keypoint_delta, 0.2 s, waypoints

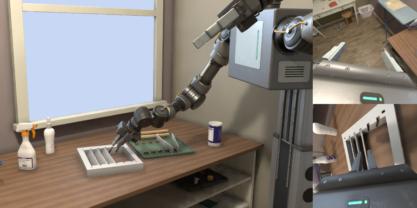R -182 550 1641, -61 73 30, 79 54 30, 16. L 108 21 807, -76 61 -23, -11 23 97, 110. Base. Camera 630, 0 21 98, 100 -1 0

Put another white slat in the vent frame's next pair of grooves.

R532485527511511504521509508 L500500500 B500500500
